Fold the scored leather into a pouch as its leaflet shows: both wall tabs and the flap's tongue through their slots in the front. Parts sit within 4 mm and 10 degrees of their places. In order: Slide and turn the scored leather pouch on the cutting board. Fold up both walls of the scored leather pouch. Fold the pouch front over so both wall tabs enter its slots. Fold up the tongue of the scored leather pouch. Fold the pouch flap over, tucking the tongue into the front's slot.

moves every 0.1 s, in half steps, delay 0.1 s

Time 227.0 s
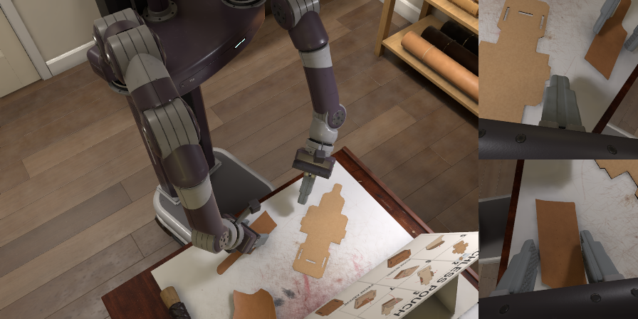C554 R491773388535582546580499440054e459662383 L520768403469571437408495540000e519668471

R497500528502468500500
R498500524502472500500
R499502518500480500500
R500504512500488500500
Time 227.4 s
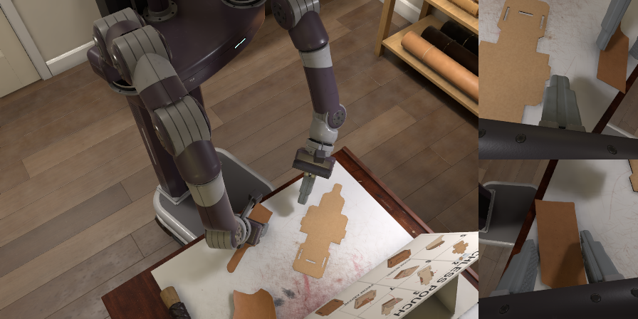C554 R490773393523582553591500460054e463662385 L520768403469571437408495540000e519668471

R499502508500494500500
hold
R500498502
hold
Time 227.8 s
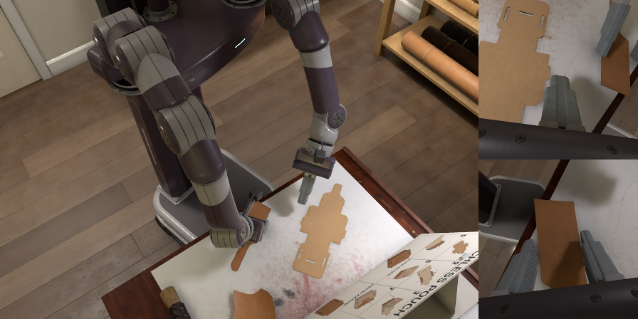C554 R490774394521582553593500463054e464663385 L520768403469571437408495540000e519668471

R500498500500500500518
hold
R500498502
hold
R502496502
R506484501500502500500
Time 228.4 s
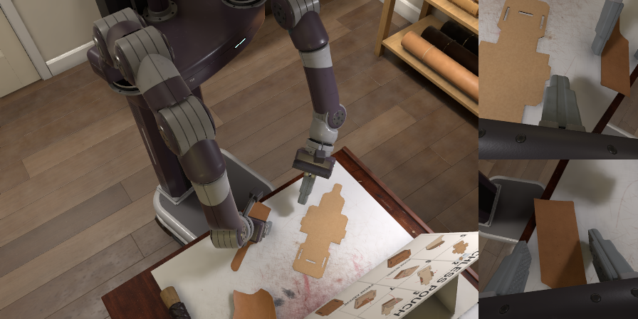C554 R490774394521582554593500463072e464663385 L520768403469571437408495540000e519668471

R513470498500506498460
R526464492503516496460
R539466488507526495460
R551472486507530493466
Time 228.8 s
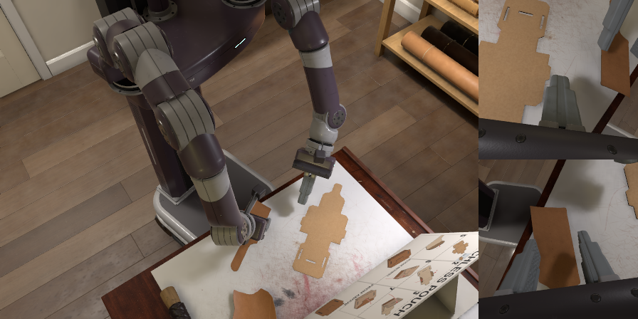C554 R494768393526581553590499456032e464658385 L520768403469571437408495540000e519668471

R561476486507530493500
R571480486507532493500
R577484487507532493500
R581490491507532493500
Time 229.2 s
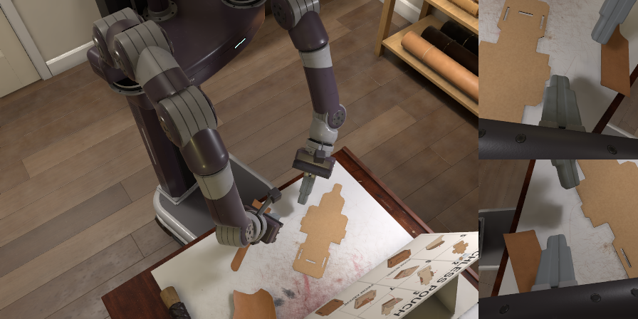C554 R508763390541576549577499437000e466659387 L520768403469571437408495540000e519668471

R582494496507532493500
R583500502507530493500
R580506510505526493500
R572510520503516496500
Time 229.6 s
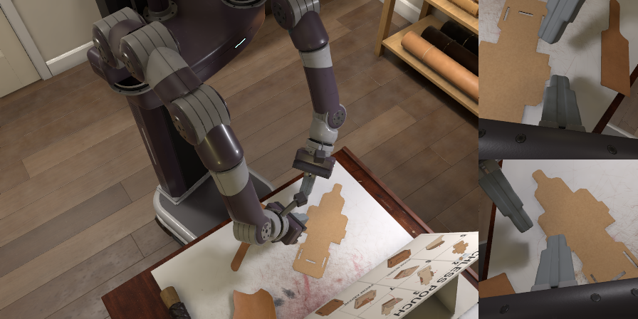C554 R526763389554572543562501421000e473663390 L520768403469571437408495540000e519668471

R558512526500506498500
R542510525
R527508521
R512504512
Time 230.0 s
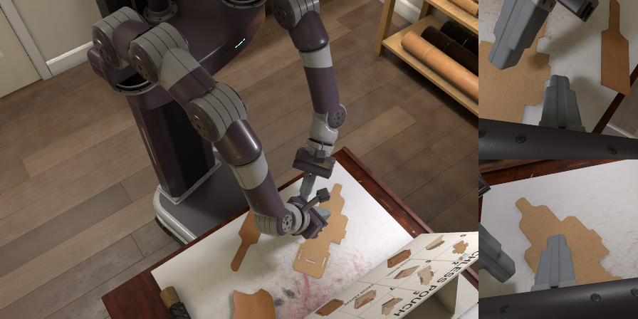C554 R537765394557571542558501419000e478666395 L520768403469571437408495540000e519668471

hold
hold
hold
hold
R499516504 L500516500500502500500
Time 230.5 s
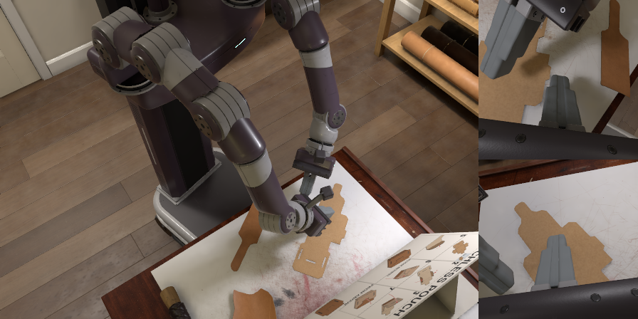C554 R538766395557571541558500419000e478667395 L520768403469571437408495540000e519668471

R499530504 L500530498
R500532502 L500530498
R500524502 L500522500
R497518504 L498516502
